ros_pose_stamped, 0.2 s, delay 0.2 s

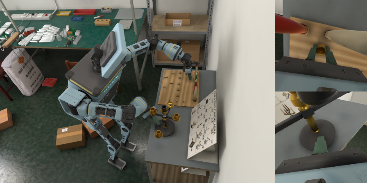R 464 49 32, 81 -25 -54, -29 -96 0, 0. L 505 598 38, 19 6 -98, 29 -96 0, 29. Base. Camera 950 -772 1445, -41 54 -73, 86 49 -12
right_pose: {position: {x: 0.4639, y: 0.0486, z: 0.0320}, orientation: {x: 0.866, y: -0.131, z: 0.477, w: 0.070}}
right_gripper: {position: 0.0000}
left_pose: {position: {x: 0.5048, y: 0.5982, z: 0.0380}, orientation: {x: -0.984, y: -0.146, z: -0.097, w: 0.014}}
left_gripper: {position: 0.0288}
base: {forward: 0.0000, left: 0.0000, turn_left: 0.000}

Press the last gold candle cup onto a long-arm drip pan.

right_pose: {position: {x: 0.4638, y: 0.0453, z: 0.0183}, orientation: {x: 0.876, y: -0.128, z: 0.460, w: 0.067}}
left_pose: {position: {x: 0.5051, y: 0.5857, z: 0.0587}, orientation: {x: -0.984, y: -0.147, z: -0.097, w: 0.014}}
left_gripper: {position: 0.0148}
